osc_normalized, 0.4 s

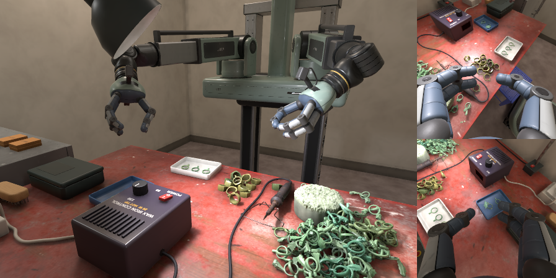R 736 -131 889, 50 55 -67, 81 -57 13, 40, tips 0 -29 145, 12 28 147, -12 28 147. L 590 185 885, 49 -62 -61, -79 -62 0, 30, tips 0 24 130, 12 -23 131, -12 -23 130. Camera 1156 339 1048, -82 -49 -31, -51 86 -2

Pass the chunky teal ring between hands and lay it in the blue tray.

done
